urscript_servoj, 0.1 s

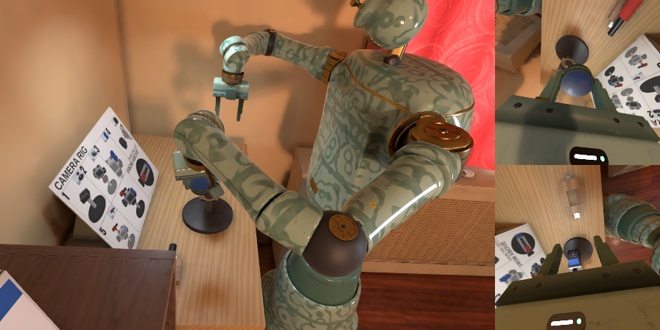R joints 97 58 -87 122 -125 114 121, 401 -246 282, 1 0 -100, -100 8 -1, 60. L joints 82 38 -73 95 -110 95 124, 492 100 272, -5 -45 -89, 99 11 -11, 55. Torso joints 367. Base. Camera 514 678 734, -18 -80 -57, -98 13 13
servoj([1.6972, 1.0105, -1.5236, 2.1213, -2.1803, 1.9843, 2.1113]) # right
rq_move(116) # right
servoj([1.4379, 0.6573, -1.2743, 1.6555, -1.9263, 1.6494, 2.1625]) # left
rq_move(128) # left
set_torso([0.367])
set_base([0.000, 0.000, 0.0000])

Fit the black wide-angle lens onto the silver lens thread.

servoj([1.6948, 1.0109, -1.5245, 2.1200, -2.1809, 1.9819, 2.1108]) # right
servoj([1.3828, 0.5857, -1.2322, 1.5764, -1.9022, 1.7105, 2.2760]) # left
rq_move(151) # left
set_base([0.000, 0.000, 0.0003])
